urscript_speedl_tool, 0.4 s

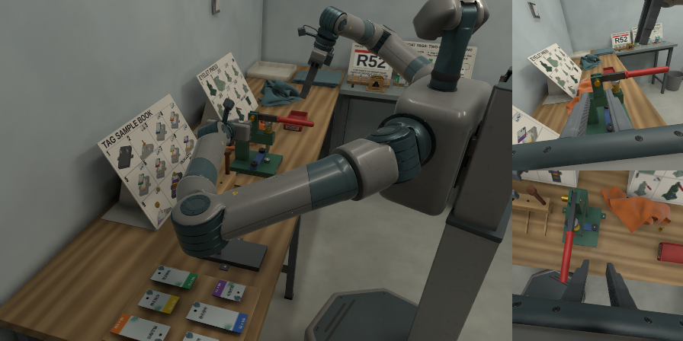R 184 467 1341, -26 96 7, 29 0 96, 34. L -30 519 1179, 27 25 93, 96 0 -28, 32. Base. Camera 751, 1 51 86, 100 -3 0

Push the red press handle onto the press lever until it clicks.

speedl(in_tool([0.000, 0.002, -0.001, 0.00, 0.00, 0.00]), a=5) # right
rq_move(188) # right
speedl(in_tool([-0.001, -0.001, -0.001, 0.00, 0.00, 0.00]), a=5) # left
rq_move(192) # left
set_base([0.000, 0.000, 0.000])
